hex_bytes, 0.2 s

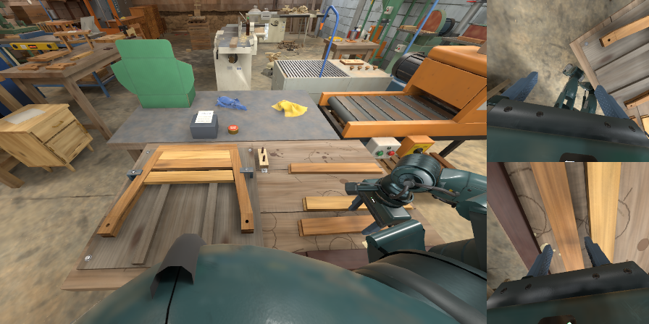R 340 456 209, -1 100 0, -6 0 100, 62. L -405 232 18, 0 100 1, 68 0 73, 110. Base. Head -17 46. Camera 501, 0 72 69, 100 0 0

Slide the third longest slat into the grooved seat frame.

7FB8008CF7FF80281B704800800800800800800000800800800800800
